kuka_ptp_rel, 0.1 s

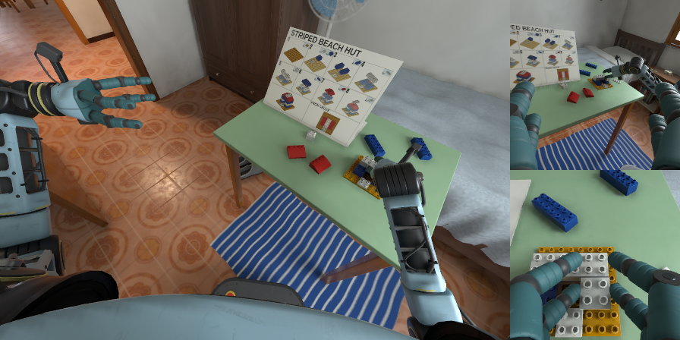R joints 0 22 -6 124 -15 -87 137, 500 -355 788, 61 -46 -64, -60 -80 1, 24, tips 19 -20 131, 19 20 131, -19 22 131, -19 -22 131. L joints 11 42 27 107 -58 90 -126, 431 281 1030, 29 -95 -13, -93 -31 21, 112, tips 19 66 131, 19 -66 131, -19 -66 131, -19 66 131. Torso joints 570. Base. Camera 124 9 1260, 58 7 -81, 12 -99 0

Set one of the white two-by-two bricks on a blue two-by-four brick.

R: PTP_REL {A1 -0.03, A2 -0.03, A3 0.00, A4 -0.14, A5 -0.03, A6 0.16, A7 0.03}
R: GRIP(23.9)
R: SET_middle({middle_x 0.0, middle_y -1.2, middle_z -0.8})
R: SET_ring({ring_x 0.0, ring_y 1.0, ring_z -0.8})
